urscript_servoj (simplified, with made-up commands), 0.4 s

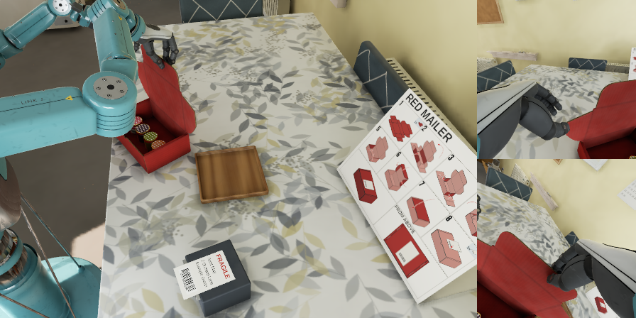R joints 85 12 -74 84 38 -85 66, 603 -13 272, 9 0 -100, 100 1 9, 0, tips 15 40 124, 21 52 125, 5 53 125. L joints 40 32 -17 95 53 -66 40, 597 203 222, 8 -64 -76, -99 -12 0, 27, tips 15 -25 124, 21 -68 125, 4 -68 125. Torso joints 320. Base. Camera 197 -862 831, 43 55 -71, 78 -62 -1
right: servoj([1.4799, 0.2061, -1.2878, 1.4642, 0.6630, -1.4845, 1.1507])
right: rq_move(255)
right: set_thumb([0.015, 0.040, 0.124])
right: set_index([0.021, 0.052, 0.125])
right: set_middle([0.005, 0.053, 0.125])
left: servoj([0.6908, 0.5533, -0.2910, 1.6550, 0.9309, -1.1536, 0.6974])
left: rq_move(182)
left: set_thumb([0.015, -0.025, 0.124])
left: set_index([0.021, -0.068, 0.125])
left: set_middle([0.004, -0.068, 0.125])
set_torso([0.320])
set_base([0.000, 0.000, 0.0000])

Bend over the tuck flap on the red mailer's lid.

right: servoj([1.3932, 0.3107, -1.4916, 1.8159, 0.1233, -1.5084, 1.4841])
right: set_thumb([0.018, 0.064, 0.113])
right: set_index([0.020, 0.035, 0.117])
right: set_middle([0.005, 0.043, 0.120])
left: servoj([0.6928, 0.5529, -0.2914, 1.6551, 0.9304, -1.1552, 0.6984])
left: set_thumb([0.016, -0.025, 0.125])
set_base([0.000, 0.000, -0.0004])
